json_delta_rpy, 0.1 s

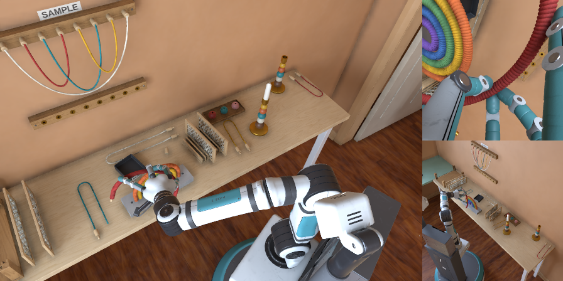R 544 161 225, 79 -48 -37, 8 -52 85, 11, tips 0 -13 146, 100 -32 140, 8 11 146, -8 11 145, -96 -31 142. Base. Camera 48 560 1178, 35 -52 -78, -80 -60 4

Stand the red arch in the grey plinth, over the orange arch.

{"arm": {"position": {"x": -4.4, "y": -2.7, "z": -1.7}, "rotation": {"roll": -3.5, "pitch": -1.1, "yaw": 1.8}, "grip": 0.00}}
